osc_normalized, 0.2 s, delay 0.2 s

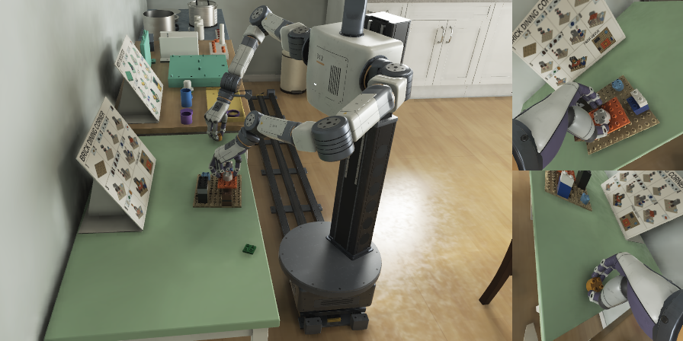R 333 -399 20, 0 0 -100, 93 37 0, 24, tips 15 28 124, 24 66 125, 6 67 125, -10 43 56, -22 42 51. L 492 -57 76, -3 -3 -100, -86 51 1, 41, tips 15 -19 124, 23 -75 125, 7 -75 126, -10 -41 65, -21 -39 59. Base. Camera 1144 1085 918, -47 -70 -53, -84 55 3

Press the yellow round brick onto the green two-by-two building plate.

[0.000, 0.000, 0.000, 0.000, 0.000, 0.000, 0.82, 0.000, 0.000, 0.000, 0.000, 0.000, 0.000, 0.000, 0.000, 0.000, 0.000, 0.000, 0.000, 0.000, 0.000, 0.000, -0.001, -0.001, 0.046, 0.000, 0.000, 0.000, 0.14, 0.000, 0.000, 0.000, 0.000, 0.000, 0.000, 0.000, 0.000, 0.000, 0.000, 0.000, 0.000, 0.000, 0.000, 0.000, 0.000, 0.000, 0.000]
